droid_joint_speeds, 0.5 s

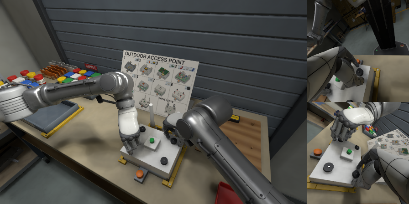R joints 37 53 -33 115 74 -71 -10, 607 -206 91, 1 0 -100, 45 89 0, 24, tips 14 23 134, 17 78 135, 7 47 80, -10 43 71. L joints 70 24 -59 89 108 -88 -71, 537 -55 90, 0 0 -100, 83 55 0, 24, tips 14 -23 134, 17 -78 135, 7 -47 80, -11 -43 71. Torso joints 742. Base. Camera 263 -270 573, 71 28 -64, 32 -95 -6

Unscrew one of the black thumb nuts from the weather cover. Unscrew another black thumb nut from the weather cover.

[0.00, 0.00, 0.00, 0.00, 0.00, 0.00, 0.00, 0.89, 0.004, 0.022, 0.001, 0.000, -0.017, 0.000, 0.000, 0.000, 0.000, 0.000, 0.000, 0.000, 0.00, 0.00, 0.00, 0.00, 0.00, 0.00, 0.00, 0.87, 0.004, -0.017, -0.001, 0.000, 0.017, 0.000, 0.000, 0.000, 0.000, 0.000, 0.000, 0.000, 0.000, 0.000, 0.000, 0.000]
